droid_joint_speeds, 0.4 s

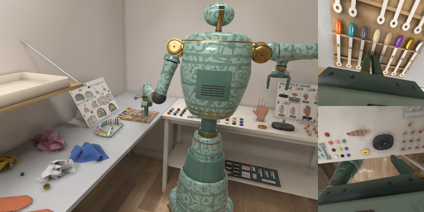R joints 13 95 -23 121 115 -91 57, 319 -439 292, 0 0 -100, 0 -100 0, 110. L joints -15 12 34 100 55 -111 93, 218 477 23, 1 1 -100, 100 -6 0, 7. Torso joints 446. Base. Camera -1342 18 654, 92 21 -32, 23 -97 2

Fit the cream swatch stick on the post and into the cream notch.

[0.00, 0.00, 0.00, 0.00, 0.00, 0.00, 0.00, 0.00, 0.00, 0.00, 0.02, 0.05, 0.04, -0.08, 0.04, 0.95, 0.000, 0.000, 0.000, 0.000]
